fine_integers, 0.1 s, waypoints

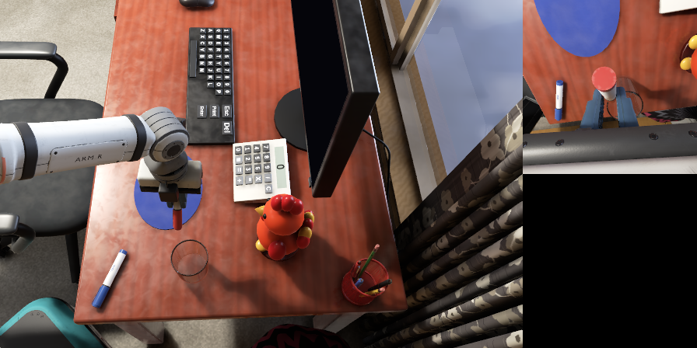R 607 -153 924, -6 -6 -100, 66 -75 0, 15. Camera 422 -492 1752, 38 27 -89, 67 -74 6
60688,-15266,92382,29100,10896,-1207,1539

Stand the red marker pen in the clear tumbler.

59292,-18222,94632,29820,11233,2478,641
